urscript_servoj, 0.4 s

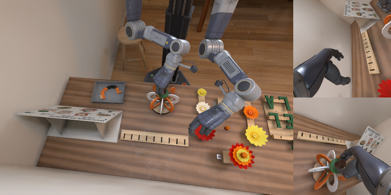R joints -24 31 -40 78 -17 -97 79, 446 72 181, 0 0 -100, 93 -36 0, 17, tips 14 30 124, 25 62 125, 6 62 125, -10 42 56, -22 42 51. L joints 11 33 18 74 36 -79 -86, 613 284 242, 40 5 -92, -58 79 -21, 71, tips 15 -4 124, 24 -90 125, 6 -89 125, -10 -40 66, -21 -39 60. Torso joints 753. Base. Camera 834 150 908, -39 -18 -90, -35 94 -4
servoj([-0.4127, 0.5380, -0.7052, 1.3663, -0.2988, -1.6873, 1.3815]) # right
rq_move(209) # right
set_thumb([0.014, 0.030, 0.124]) # right
set_index([0.025, 0.062, 0.125]) # right
set_middle([0.006, 0.062, 0.125]) # right
set_ring([-0.010, 0.042, 0.056]) # right
set_little([-0.022, 0.042, 0.051]) # right
servoj([0.1919, 0.5837, 0.3135, 1.2899, 0.6216, -1.3757, -1.4965]) # left
rq_move(67) # left
set_thumb([0.015, -0.004, 0.124]) # left
set_index([0.024, -0.090, 0.125]) # left
set_middle([0.006, -0.089, 0.125]) # left
set_ring([-0.010, -0.040, 0.066]) # left
set_little([-0.021, -0.039, 0.060]) # left
set_torso([0.753])
set_base([0.000, 0.000, 0.0000])

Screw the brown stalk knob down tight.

servoj([-0.6364, 0.7276, -0.5199, 1.0088, -0.2595, -1.9324, 1.9179]) # right
rq_move(249) # right
set_thumb([0.020, 0.051, 0.117]) # right
set_index([0.021, 0.052, 0.122]) # right
set_middle([0.005, 0.053, 0.121]) # right
set_ring([-0.011, 0.043, 0.055]) # right
servoj([0.1919, 0.5864, 0.3131, 1.2835, 0.6211, -1.3732, -1.4978]) # left
rq_move(68) # left
set_base([0.000, 0.000, 0.0002])
